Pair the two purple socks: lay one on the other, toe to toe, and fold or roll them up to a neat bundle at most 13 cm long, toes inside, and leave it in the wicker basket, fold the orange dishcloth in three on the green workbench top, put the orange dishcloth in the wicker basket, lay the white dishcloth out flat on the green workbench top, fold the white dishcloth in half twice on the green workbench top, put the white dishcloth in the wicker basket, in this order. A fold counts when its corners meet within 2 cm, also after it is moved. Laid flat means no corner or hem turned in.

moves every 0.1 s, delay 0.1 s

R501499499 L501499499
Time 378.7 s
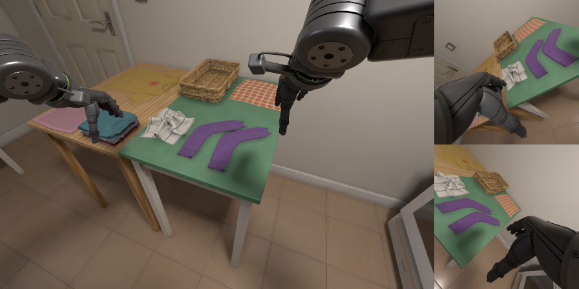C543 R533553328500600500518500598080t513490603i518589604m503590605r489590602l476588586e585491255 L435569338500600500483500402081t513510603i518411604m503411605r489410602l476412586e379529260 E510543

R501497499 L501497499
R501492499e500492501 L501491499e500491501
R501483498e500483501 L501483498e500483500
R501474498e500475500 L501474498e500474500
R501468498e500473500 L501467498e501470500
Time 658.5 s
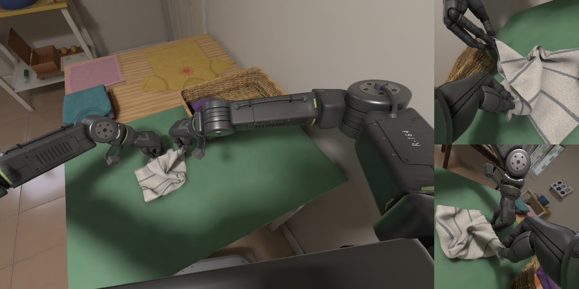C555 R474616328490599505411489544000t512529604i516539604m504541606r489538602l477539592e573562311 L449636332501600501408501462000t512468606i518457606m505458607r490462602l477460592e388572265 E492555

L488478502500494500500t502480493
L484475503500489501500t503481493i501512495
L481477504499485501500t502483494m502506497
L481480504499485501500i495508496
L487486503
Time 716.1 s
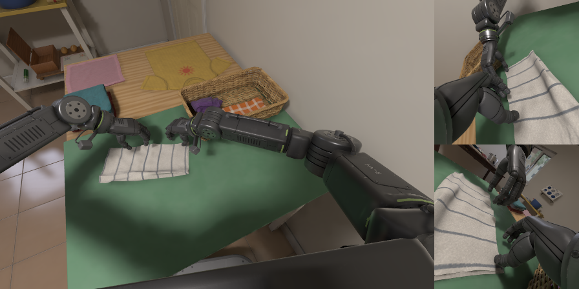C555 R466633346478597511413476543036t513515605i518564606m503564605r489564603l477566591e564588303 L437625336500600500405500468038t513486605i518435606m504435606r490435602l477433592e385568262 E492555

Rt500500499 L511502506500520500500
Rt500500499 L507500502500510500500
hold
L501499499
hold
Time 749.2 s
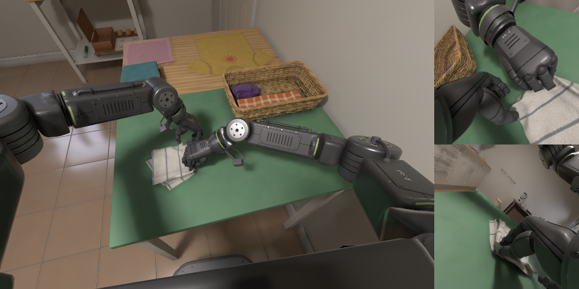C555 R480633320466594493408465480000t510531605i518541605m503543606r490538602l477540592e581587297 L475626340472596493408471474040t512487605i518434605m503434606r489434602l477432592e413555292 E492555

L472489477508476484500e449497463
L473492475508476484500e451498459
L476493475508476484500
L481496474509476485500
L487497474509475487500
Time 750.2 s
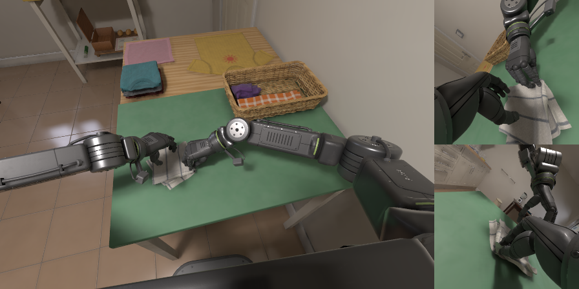C555 R480633320466594493408466480000t510531605i518541605m503543606r490538602l477540592e581586298 L462622322507599516445517418040t512487605i518434605m503434606r489434602l477432592e383564260 E492555

L505507477513473494500
L506507477513473494500
L506506477513474494500
L505504483509482496500
L503502491505490498500
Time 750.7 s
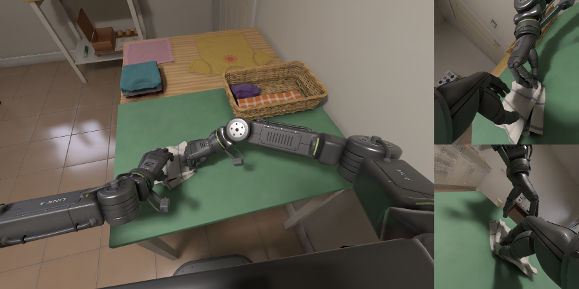C555 R480633320466594493408466480000t510531605i518541605m503543606r490538602l477540592e581586298 L464624313505593536482536408040t512487605i518434605m503434606r489434602l477432592e386581253 E492555

hold
hold
hold
hold
hold
L502506499
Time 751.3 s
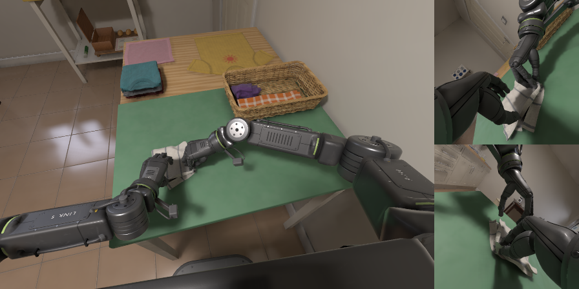C555 R480633320466594493408466480000t510531605i518541605m503543606r490538602l477540592e581586298 L464625311504592540491540409040t512487605i518434605m503434606r489434602l477432592e388585252 E492555

L504512499501500500500e504504501
L504517499e505506501
L503518499
L502517499
L501514499
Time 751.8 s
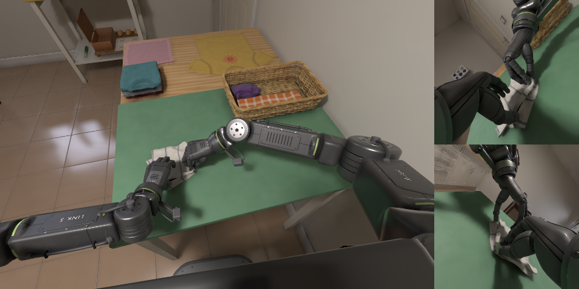C555 R480633320466594493408466480000t510531605i518541605m503543606r490538602l477540592e581587298 L465631311504591541491541409040t512487605i518434605m503434606r489434602l477432592e389587252 E492555

L501509499
hold
L500503499
hold
Lt501503500
hold
R501500500t503514496i499494498 Lt501504500
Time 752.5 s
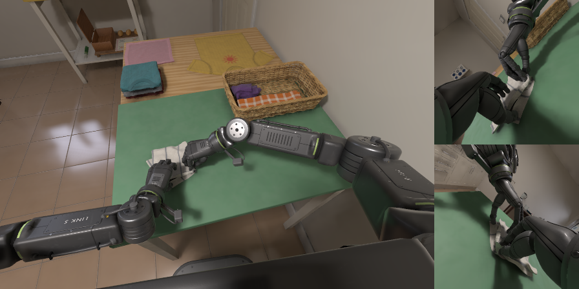C555 R480633320466594493408466480000t510531605i518541605m503543606r490538602l477540592e581587298 L466633311504591541491541409038t512485604i518434605m503434606r489434602l477432592e390588252 E492555

R503500502t503513496i499495498m500495498 Lt502505501
R504500503t503512497m500496498
R505501504t503511497i499495498 Lt502505501
R506501504t503510497 Lt502506501
R506501504
R505500503t503509497i499495498
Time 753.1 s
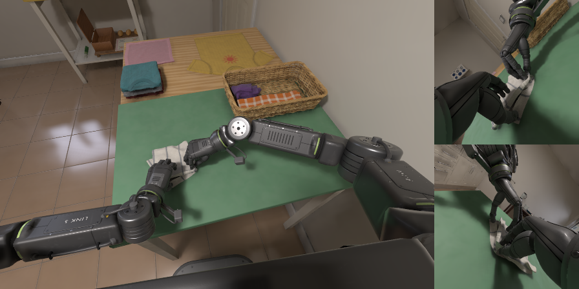C555 R481633321466594493408465480000t510532606i518542606m503543606r490538602l477540592e581587298 L466633311504591541491541409038t512485604i518434605m503434606r489434602l477432592e390588252 E492555

Lt502507501
hold
hold
R502500501 Lt502508501
R504500502e501496502
R505500503
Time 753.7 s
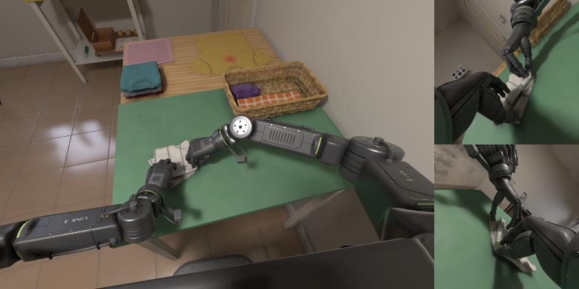C555 R483633322466594493408465480000t510531605i518542605m503543606r490538602l477540592e582587298 L466633311504591541491541409038t512485605i518434605m503434606r489434602l477432592e390588252 E492555

R506500504 Lt502509500
R506500503
R506500503t502509498
Lt502510500
R503500501
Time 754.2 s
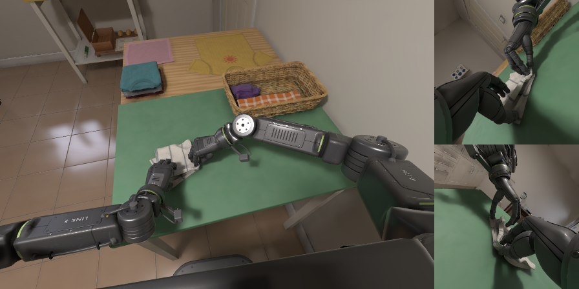C555 R485634324466594493408465480000t511531605i518543606m503543606r490538602l477540592e583586298 L466633311504591541491541409039t513486604i518434605m503434606r489434602l477432592e390588252 E492555

hold
Lt501510500
hold
Lt501511500
R502500500
R503500501 Lt500511501
R505500501
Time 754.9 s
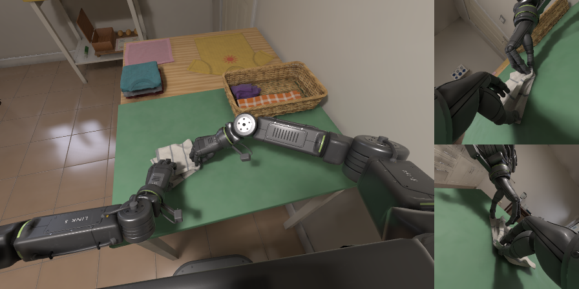C555 R485634324466594493408465480000t511531606i518544606m503543606r490538602l477540592e583586297 L466633312504591541491541409039t513486604i518434605m503434606r489434602l477432592e390588252 E492555

R506501502
R506501502 Lt500512500
hold
L500503499500500500500
hold
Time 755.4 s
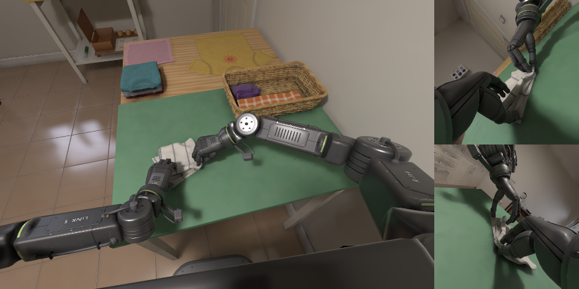C555 R487634325466594493408465480000t512531606i518546607m503542606r490538602l477540592e584586297 L466633312504591541491541409039t514486605i518434605m503434606r489434602l477432592e390588252 E492555

Lt499513500
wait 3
Lt498513500
Lt498514500
hold
R500500499t501506498i499494498m500500499r499503501l499503500
Rt500499498i499501499m500506499r499510501l499509501
Rt500494499i499508500m500511500r499514501l499515501 Lt498514499
Rt500492499i500510500m500512500r500513500l501514500
R500499500i500507499m500508500r501508499
